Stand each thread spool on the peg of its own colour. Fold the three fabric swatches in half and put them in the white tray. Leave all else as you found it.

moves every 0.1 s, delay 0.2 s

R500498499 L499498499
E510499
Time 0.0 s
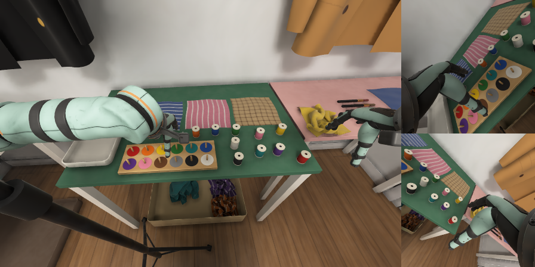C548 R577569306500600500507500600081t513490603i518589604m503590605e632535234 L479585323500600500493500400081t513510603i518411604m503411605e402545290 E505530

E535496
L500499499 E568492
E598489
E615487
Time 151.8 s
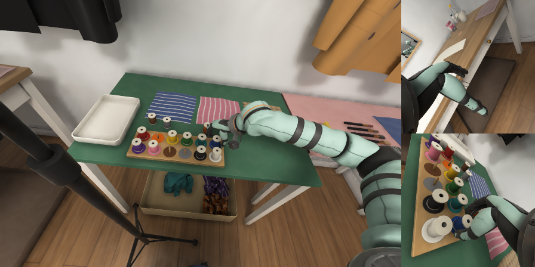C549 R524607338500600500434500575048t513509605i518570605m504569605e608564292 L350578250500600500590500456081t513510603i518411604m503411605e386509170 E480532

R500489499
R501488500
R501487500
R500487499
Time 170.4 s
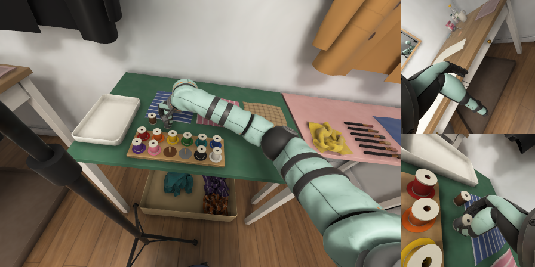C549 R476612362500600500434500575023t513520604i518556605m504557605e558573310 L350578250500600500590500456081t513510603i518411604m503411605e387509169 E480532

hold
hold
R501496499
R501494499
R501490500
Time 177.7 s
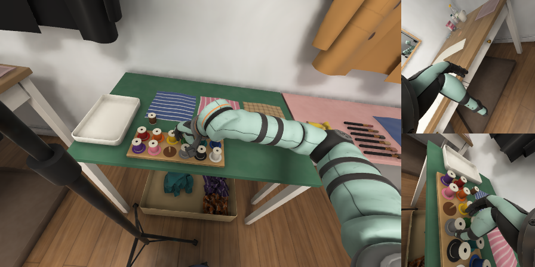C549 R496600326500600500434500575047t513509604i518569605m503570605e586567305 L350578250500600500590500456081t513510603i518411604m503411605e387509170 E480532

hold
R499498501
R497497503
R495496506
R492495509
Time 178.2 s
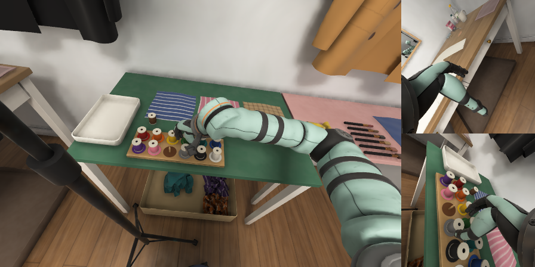C549 R496599327500600500434500575047t513509604i518569605m503570605e585567306 L350578250500600500590500456081t513510603i518411604m503411605e386509170 E480532

R488495513
R485495516
R481495520
R478496524
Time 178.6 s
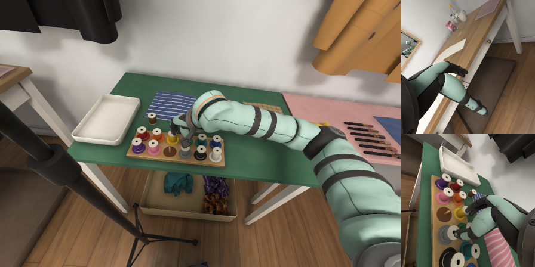C549 R491598332500600500434500575047t513509604i518569605m503570605e579567308 L350578250500600500590500456081t513510603i518411604m503411605e386509170 E480532

R476497527
R474498530
R472499531
R472499531
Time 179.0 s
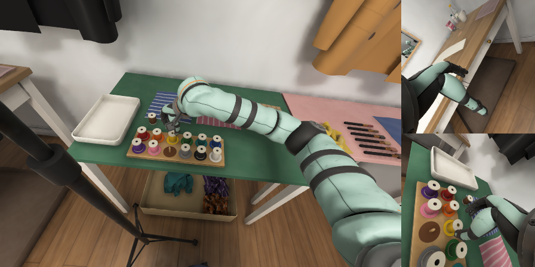C549 R481597344501600499434501575047t513509604i518569605m503570605e566567311 L350578250500600500590500456081t513510603i518411604m503411605e387509170 E480532

R475500528
R478502525
R482505521
R485507517
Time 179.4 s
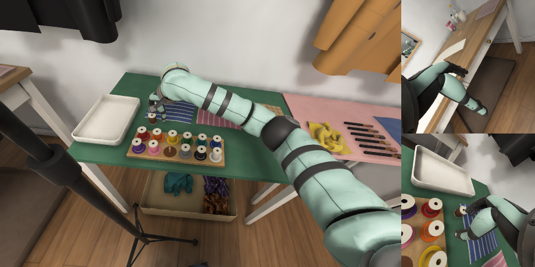C549 R469598357501600499434501575047t513509604i518569605m503570605e550565312 L350578250500600500590500456081t513510603i518411604m503411605e387509169 E480532

R489509512
R493508508
R496506505
R499504503
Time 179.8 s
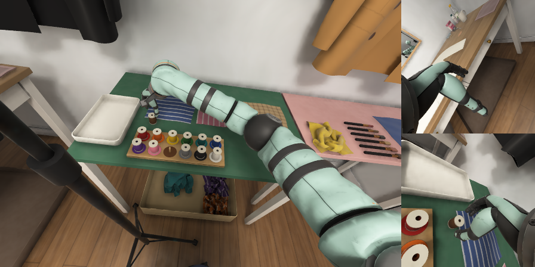C549 R462601363500600499434501575047t513509604i518569605m503570605e543565311 L350578250500600500590500456081t513510603i518411604m503411605e387509169 E480532

hold
R501499499
hold
hold
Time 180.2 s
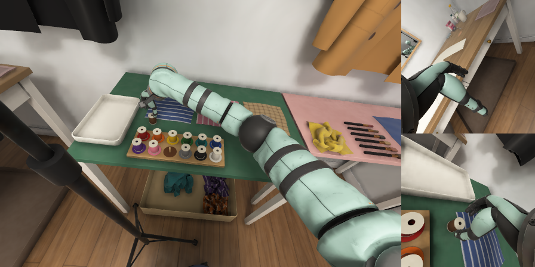C549 R461604365500600500434500575047t513509604i518569605m503570605e541566311 L350578250500600500590500456081t513510603i518411604m503411605e387509169 E480532

R501502500
R501505501
R502507500
R502509499
R501509499
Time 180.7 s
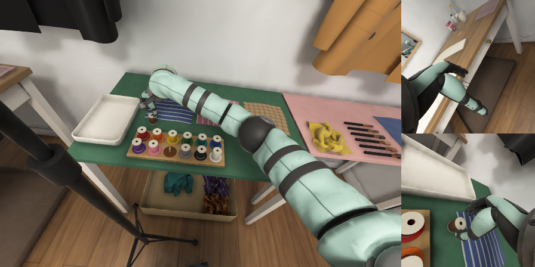C549 R461605366500600500434500575047t513509604i518569605m503570605e540566310 L350578250500600500590500456081t513510603i518411604m503411605e387509169 E480532

R501508499
R501506499
R501505499
hold
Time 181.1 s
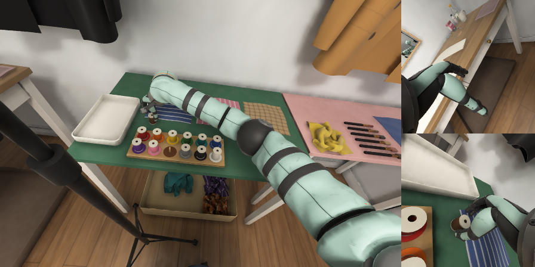C549 R461610366500600500434500575047t513509604i518569605m503570605e540569310 L350578250500600500590500456081t513510603i518411604m503411605e387509169 E480532

hold
hold
Rt500506500i500495500m500495500
hold
Ri500495500m500495500
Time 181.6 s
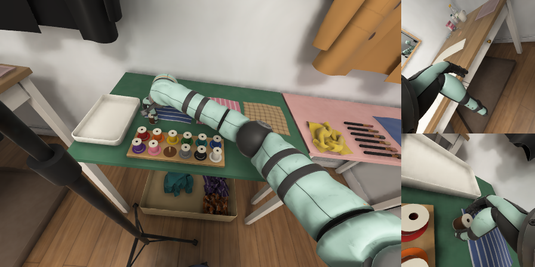C549 R461611366500600500434500575047t513509604i518569605m503570605e540569309 L350578250500600500590500456081t513510603i518411604m503411605e387509169 E480532

Rt500504500i500495500m500495500
Rt500504500i500495500m500495500
Ri500495500m500494500
Rt500503500i500495500m500494500
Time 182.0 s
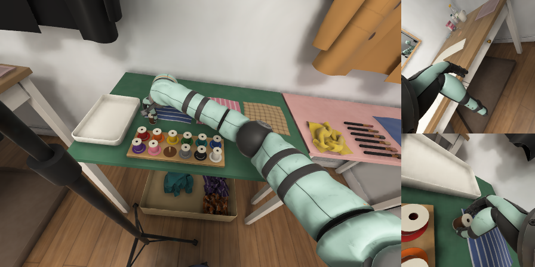C549 R461611366500600500434500575033t513516604i517562605m503562606e540569309 L350578250500600500590500456081t513510603i518411604m503411605e387509169 E480532

Rt500503500i500495500m500494500
Rt500503500i500495500m500494500
Rt500504500i500495500m500494500
Rt500499500i500495500m500499499
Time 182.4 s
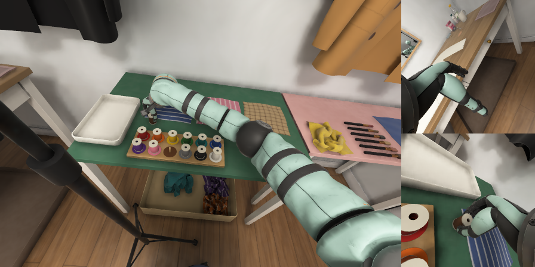C549 R461611366500600500434500575025t513519604i517557605m503556606e540569309 L350578250500600500590500456081t513510603i518411604m503411605e387509169 E480532

Rt500504500i500499500m500499499
Rt500509498i500497498m500498498
Rt501513497i500496498m500496499
Rt501510498m500497499
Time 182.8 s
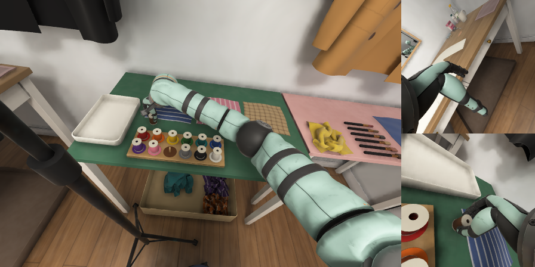C549 R461611366500600500434500575024t513518605i518554606m503555605e540569309 L350578250500600500590500456081t513510603i518411604m503411605e387509169 E480532

Ri500494499m500495499
hold
hold
hold
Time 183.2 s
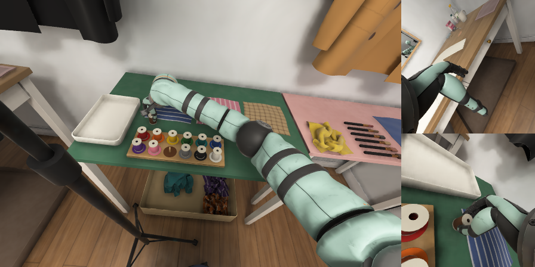C549 R461611366500600500434500575022t513520604i518554605m503555606e540569309 L350578250500600500590500456081t513510603i518411604m503411605e387509169 E480532

R502497499
R502495499
R501490499
R501486499
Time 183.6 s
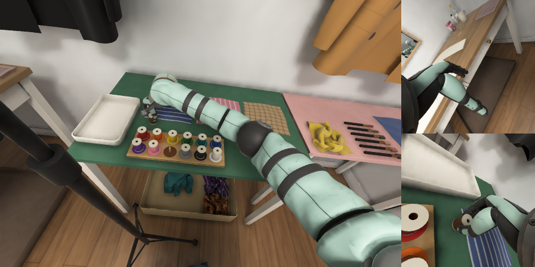C549 R461611366500600500434500575022t513520604i518554605m503554606e540569310 L350578250500600500590500456081t513510603i518411604m503411605e387509169 E480532

R501483499
R501479499
R502474499
R503472497
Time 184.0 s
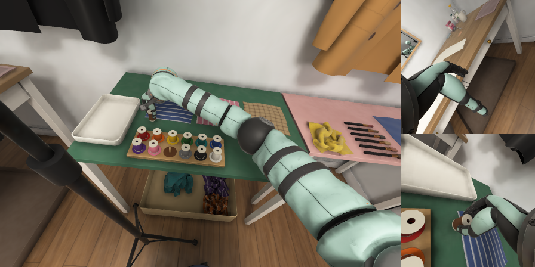C549 R461605366500600500434500575022t513520604i518554605m503554606e540567310 L350578250500600500590500456081t513510603i518411604m503411605e387509169 E480532

R507475488
R513481478
R518490471t500510498
R521497466t500511497i499494498m501495498
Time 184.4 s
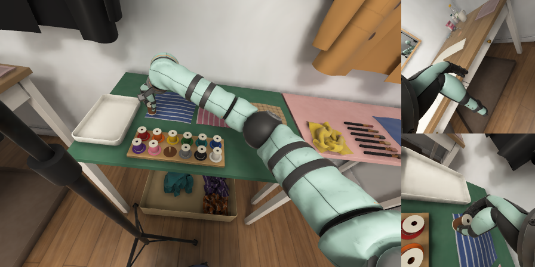C549 R463595362500600500434500575022t513520604i518554605m503554606e543563312 L350578250500600500590500456081t513510603i518411604m503411605e387509169 E480532

R521499464e529504500
R521500464
R520500465
R519500467
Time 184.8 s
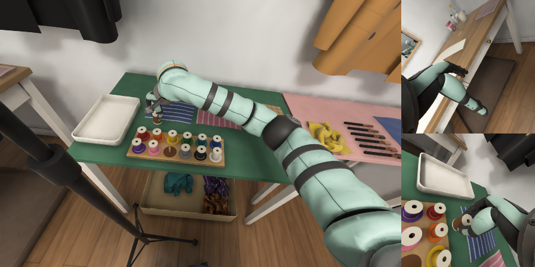C549 R472594346500600501434499575022t513520604i517554605m503554606e559566312 L350578250500600500590500456081t513510603i518411604m503411605e387509169 E480532

R517500471
R516500474
R514501478
R511503482
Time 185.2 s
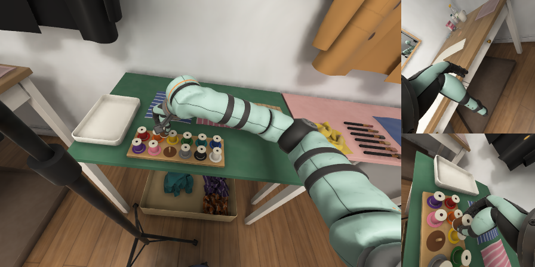C549 R479594333500600501434499575022t513520604i517554605m503554605e568566311 L350578250500600500590500456081t513510603i518411604m503411605e387509170 E480532

R507506487
R504508493
R503507497
R502504498
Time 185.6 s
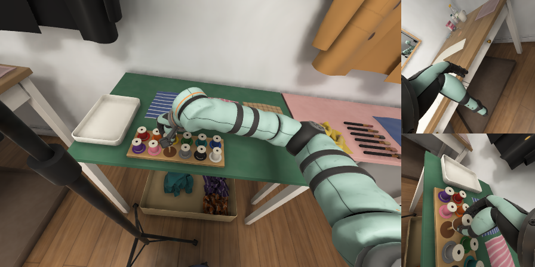C549 R482596328500600500434500575022t513520604i517554605m503554605e571567310 L350578250500600500590500456081t513510603i518411604m503411605e387509170 E480532

hold
hold
hold
R501500500
R501502501
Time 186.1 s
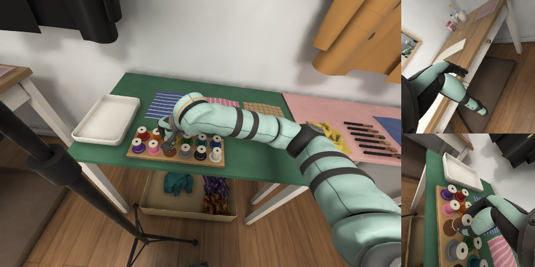C549 R483598327500600500434500575022t513520604i517554605m503554605e572569310 L350578250500600500590500456081t513510603i518411604m503411605e387509170 E480532

R501504500
R501504499
R501504499
R501504500
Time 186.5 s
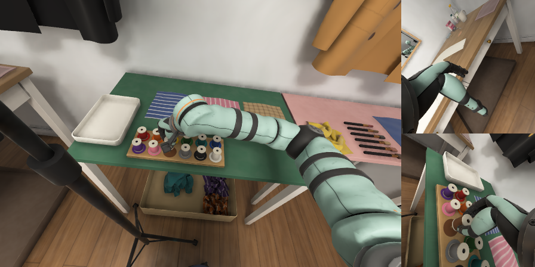C549 R483600328500600500434500575022t513520604i517554605m503554605e572570309 L350578250500600500590500456081t513510603i518411604m503411605e387509170 E480532

R501504500
R501504499
R501504499
R501504499
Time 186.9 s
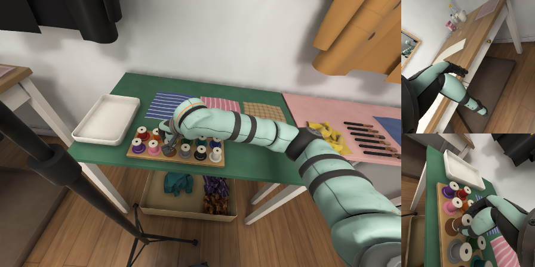C549 R483603328500600500434500575022t513520604i517554605m503554605e572571309 L350578250500600500590500456081t513510603i518411604m503411605e387509170 E480532

R501504499
R501504499
R501504499
R501503499
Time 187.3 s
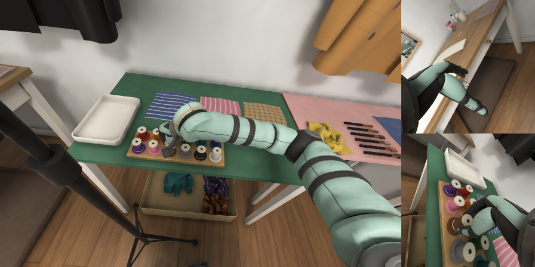C549 R483605328500600500434500575022t513520604i517554605m503554605e572573308 L350578250500600500590500456081t513510603i518411604m503411605e387509170 E480532

R501503499
R501503499
R501502499
hold
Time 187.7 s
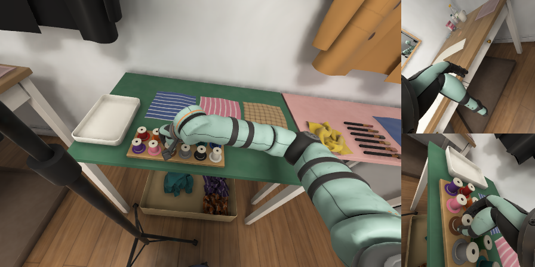C549 R483607328500600500434500575022t513520604i517554605m503554605e572574308 L350578250500600500590500456081t513510603i518411604m503411605e387509170 E480532

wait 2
Rt500506499i500497499m500497499
Rt500501500i500499500m500499500
Rt500499500i500501500m500501500
Rt500498500i500502500m500502500
Rt500498500i500502500m500502500
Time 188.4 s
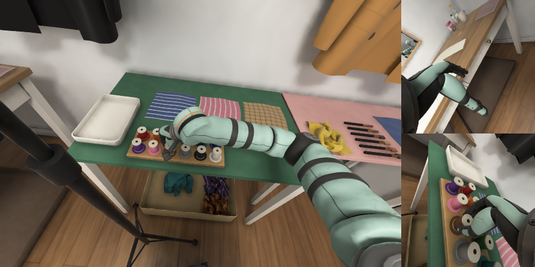C549 R483608328500600500434500575023t512519604i517555605m503555606e572574307 L350578250500600500590500456081t513510603i518411604m503411605e387509170 E480532

Rt500497500i500503500m500503500
R501498500t500493500i500509500m500510500
Rt500490500i500512500m500513499
Rt500493500i500511500
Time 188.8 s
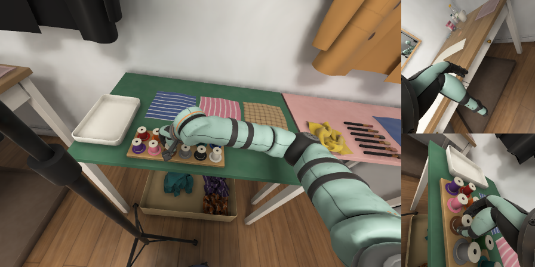C549 R483608328500600500434500575028t512517604i518557605m503557606e572574308 L350578250500600500590500456081t513510603i518411604m503411605e387509170 E480532

Rt500497500
hold
hold
hold
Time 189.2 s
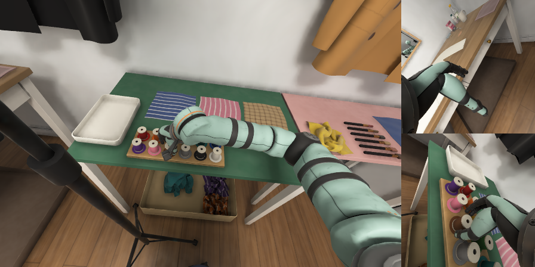C549 R483608328500600500434500575048t512509604i518569605m503570605e572574308 L350578250500600500590500456081t513510603i518411604m503411605e387509170 E480532

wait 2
Rm500499500
R501498499
R501496499
R501493500
R501490500
R501488499
R501487499
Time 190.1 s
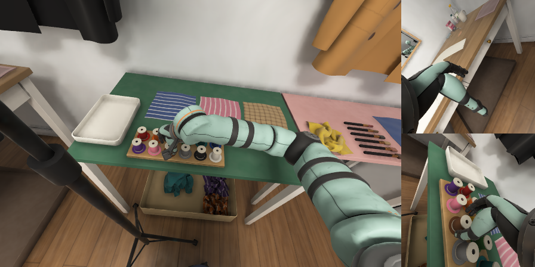C549 R483606328500600500434500575048t512509604i518569605m503569605e572574308 L350578250500600500590500456081t513510603i518411604m503411605e387509170 E480532

R501487499
R501488499
R501491499
R501495499
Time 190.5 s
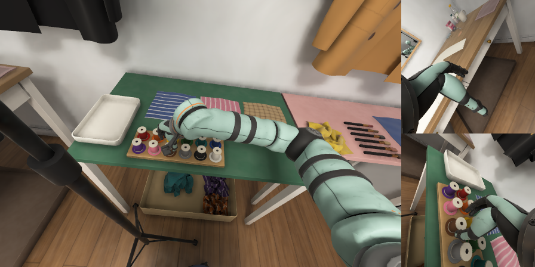C549 R483601328500600500434500575048t512509604i518569605m503569605e572570309 L350578250500600500590500456081t513510603i518411604m503411605e387509170 E480532

hold
hold
R502498500
R507498510500502500500
R525497536500509500500e513502496
